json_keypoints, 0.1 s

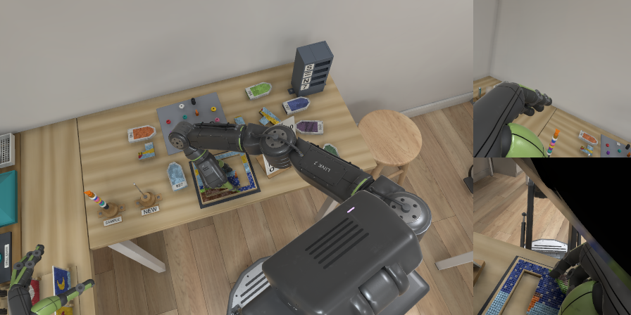R 436 -64 29, -17 -46 -87, -94 34 1, 33, tips 15 14 124, 16 79 126, 6 45 63, -10 43 56, -22 42 51. L 361 371 374, 43 -73 -53, -90 -38 -21, 96, tips 15 12 123, 21 -106 124, 4 -106 125, -13 -107 122, -28 -104 102. Base. Camera 75 136 1044, 37 -23 -90, -59 -81 -4
{"right": {"points": [457.2, -9.0, 133.7, 461.6, -72.9, 28.7, 411.3, -54.8, 29.3], "thumb": [15.3, 13.6, 124.4], "index": [15.6, 79.0, 125.6], "middle": [6.3, 45.0, 63.1], "ring": [-9.9, 42.7, 56.1], "little": [-21.9, 41.7, 50.9]}, "left": {"points": [308.7, 458.5, 437.5, 308.6, 348.9, 361.6, 413.0, 393.6, 385.7], "thumb": [15.0, 12.0, 123.1], "index": [21.1, -105.6, 124.2], "middle": [4.0, -106.2, 125.3], "ring": [-12.6, -106.9, 121.5], "little": [-28.1, -104.4, 102.2]}, "base": [0.0, 0.0, 0.000]}

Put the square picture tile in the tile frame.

{"right": {"points": [457.1, -9.1, 132.8, 461.2, -72.9, 27.9, 411.8, -55.1, 28.3], "thumb": [15.3, 13.0, 124.4], "index": [15.6, 80.0, 126.1], "middle": [6.3, 44.3, 62.7], "ring": [-10.0, 42.9, 56.1], "little": [-21.5, 41.8, 50.8]}, "left": {"points": [308.8, 458.3, 437.5, 308.8, 348.8, 361.5, 413.1, 393.4, 385.8]}, "base": [0.0, -0.2, 0.000]}
